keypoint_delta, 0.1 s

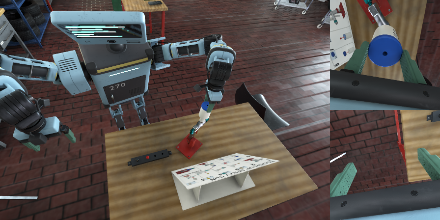R -384 538 264, -1 100 1, 96 0 29, 110. L 233 588 507, 0 100 -1, -3 1 100, 55. Base. Camera 907, 3 78 62, 100 -3 0

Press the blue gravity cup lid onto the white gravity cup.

R500501500 L500508500500500490500500510 B500500500
